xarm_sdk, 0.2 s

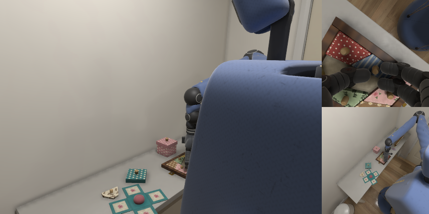R 529 -186 21, 0 -1 -100, -73 68 -1, 14, tips 0 -20 159, 15 18 161, -15 15 160. Base. Camera -231 486 578, 82 -52 -24, -53 -84 2
arm.set_servo_cartesian([528.6, -186.3, 21.3, -179.7, -0.3, -132.7])
arm.set_gripper_position(77)
arm.move_thumb(0.0, -19.9, 158.9)
arm.move_index(15.2, 17.9, 160.7)
arm.move_middle(-15.2, 14.8, 159.7)
base.move(0.0, 0.0, 0.0)

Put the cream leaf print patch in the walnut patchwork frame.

arm.set_servo_cartesian([528.3, -186.2, 21.5, -179.7, -0.3, -132.7])
arm.set_gripper_position(83)
arm.move_thumb(0.0, -18.9, 158.9)
arm.move_index(15.2, 17.9, 160.6)
arm.move_middle(-15.2, 17.7, 160.5)
